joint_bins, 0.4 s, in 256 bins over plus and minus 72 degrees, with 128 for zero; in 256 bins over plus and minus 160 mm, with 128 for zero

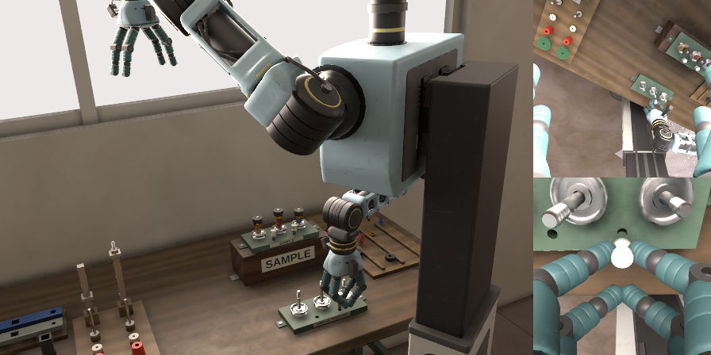R joints 6 27 -80 112 11 -87 -159, 154 -38 58, -2 0 -100, -50 -86 1, 6, tips 19 -11 130, 19 11 130, -19 6 129, -19 -6 128. L joints 131 5 -128 43 -40 101 -62, 559 116 606, 0 0 -100, 0 -100 0, 112, tips 19 66 131, 19 -66 131, -19 -66 131, -19 66 131. Torso joints 832. Base. Camera -323 847 777, 57 -73 -37, -80 -59 -5

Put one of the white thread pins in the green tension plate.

133 128 123 125 131 131 132 0 128 128 128 128 128 128 128 128 128 128 128 128 128 128 128 128 128 128 128 255 128 128 128 128 128 128 128 128 128 128 128 128 128 128 128 128
